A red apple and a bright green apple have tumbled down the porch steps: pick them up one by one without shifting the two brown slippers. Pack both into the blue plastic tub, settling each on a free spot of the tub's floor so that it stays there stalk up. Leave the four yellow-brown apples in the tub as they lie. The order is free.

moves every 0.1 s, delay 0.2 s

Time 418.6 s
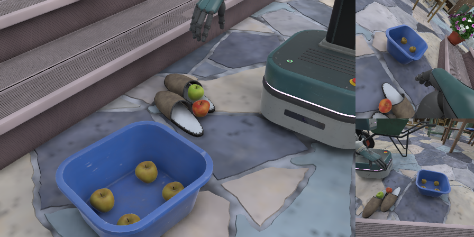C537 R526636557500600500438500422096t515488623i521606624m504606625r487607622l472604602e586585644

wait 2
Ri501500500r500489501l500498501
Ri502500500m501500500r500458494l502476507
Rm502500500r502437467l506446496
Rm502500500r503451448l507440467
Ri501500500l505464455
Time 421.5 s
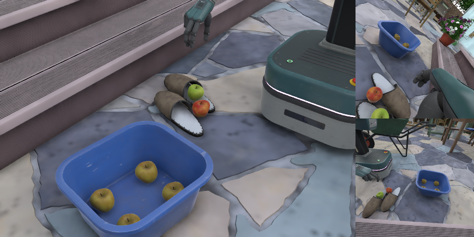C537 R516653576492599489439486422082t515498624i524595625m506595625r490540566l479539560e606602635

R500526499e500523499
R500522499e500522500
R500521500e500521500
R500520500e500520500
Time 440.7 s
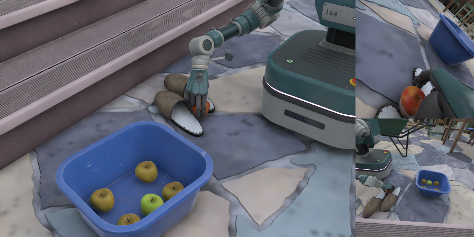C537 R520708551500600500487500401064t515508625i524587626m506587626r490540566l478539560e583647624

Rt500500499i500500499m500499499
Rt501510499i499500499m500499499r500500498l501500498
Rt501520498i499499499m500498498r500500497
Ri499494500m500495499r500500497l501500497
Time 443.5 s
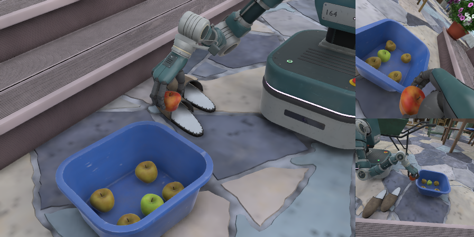C537 R491663493500600500423501436054t515511624i524581625m507579625r490542556l478541551e539653579

R474497449500517500500t502519498i498490499m499491498r500501500l500501500
R475500450499516500500
R476502452499513501500
R478505457499511501500
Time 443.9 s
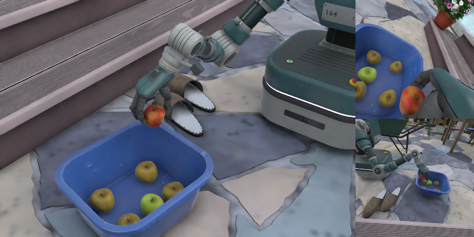C537 R481662472501600501409501458054t515511624i524581625m506579625r490542556l478542551e534650552

R481507462499509501500
R486509470
R490510478
R494507489499500500500
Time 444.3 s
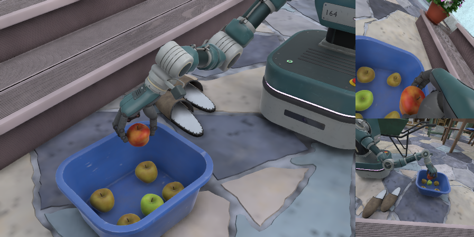C537 R472664454500600501404500473054t516511624i523581625m506579625r490543556l478542551e534641532

hold
hold
R501500500500500501500
hold
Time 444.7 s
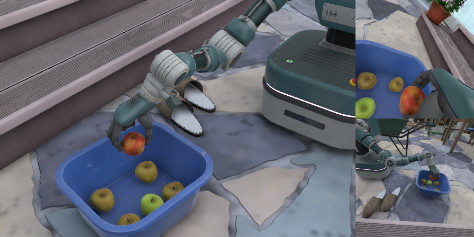C537 R470666450500600500404500473054t516511624i523581625m506579625r490543556l478542551e534638526

Rt500519498
R500500500
R500509500500502500500
R500519500500503500500
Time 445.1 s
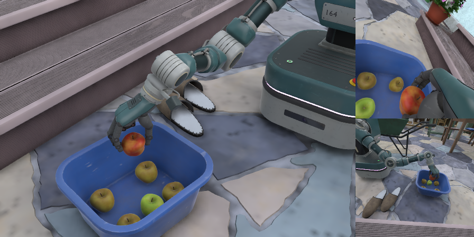C537 R470667450500600500404500473054t516511624i523581625m506579625r490543556l478542551e534638527

R499530499500505500500
R499536498500506500500
R499542499500507500500
R499544500499507500500
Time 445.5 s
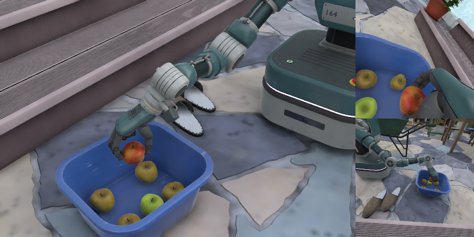C537 R469677449500600500402500478054t515511624i523581625m506579625r490543556l478542551e536640526

R500542499
R500537500
R500531500
R500525500
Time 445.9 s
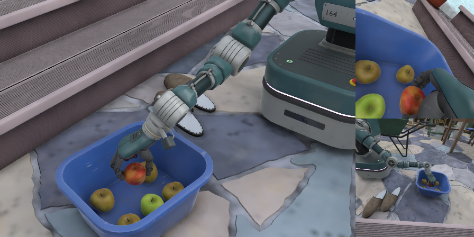C537 R469695449501600500401501486054t515511624i523581625m506579625r490543556l478542551e539641523

R500518500
R500513500
R500509500t499519498i500490499
R500506500
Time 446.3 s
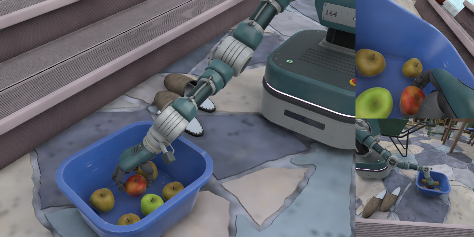C537 R469706449500600500401500486054t515511624i523581625m506579625r490543556l478542551e541640521

R500503500
hold
hold
Rt502514499i499494500m500493499
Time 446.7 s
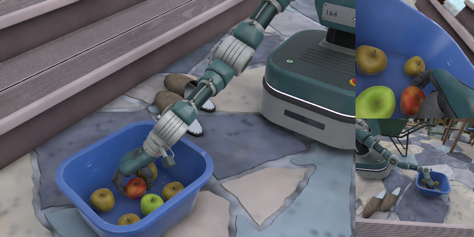C537 R469708449500600500401500486054t513510624i525580625m506579625r490543556l478542551e541639519

Rt501505500i500498500m500498500
Rt500499500i500501500m500501500
Rt500499500i500501500m500501500
Rt500499500i500502500m500502500
Rt500498500i500502500m500502500
Rt500495500i500506500m500506500r500499501l500499501
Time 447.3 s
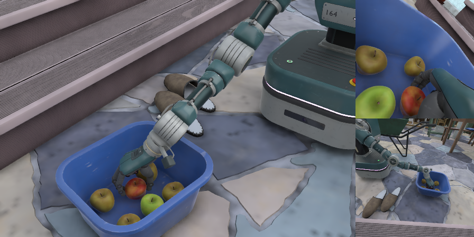C537 R469708449500600500401500486059t513508624i525582625m506582625r490543556l478542551e541639519

Rt501492500i499509500m500510500r500499504l500500503
Rt501495500l500499504
Rt501498500r500499507l501498506
R500497500r500499505l501498504
R500490500r500499504l501499503
